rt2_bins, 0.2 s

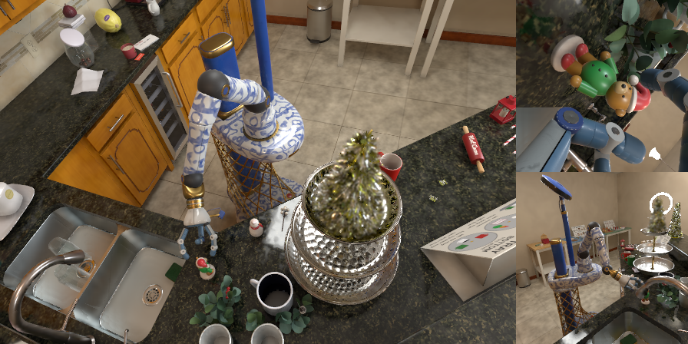R 375 -523 87, 71 -49 -50, 41 -29 87, 68, tips 0 28 102, 42 24 147, -42 24 147. Base. Camera 896 -551 1110, -51 30 -81, 63 76 -12

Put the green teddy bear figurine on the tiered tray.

0 140 120 119 128 128 128 134 128 128 128 128 128 128 128 128 128 128 128 128
